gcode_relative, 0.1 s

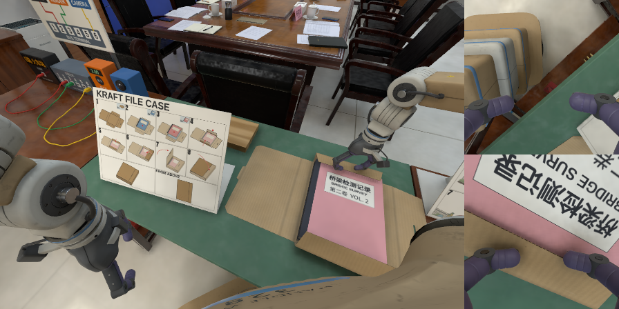R 306 -547 29, 1 3 -100, 34 94 4, 39, tips 0 -28 130, 0 28 131. L 259 104 159, -1 -2 -100, 100 -1 -1, 52, tips 0 34 133, 0 -34 133. Base. Head -23 49. Camera 93 -33 561, 61 -26 -75, -39 -92 0

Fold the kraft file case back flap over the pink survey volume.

T1 G91 G1 X1.4 Y-1.0 Z-0.2 A-0.4 B0.2 C-3.8 S39.4
T2 G91 G1 X0.0 Y0.0 Z0.0 A0.0 B0.0 C0.0 S52.1
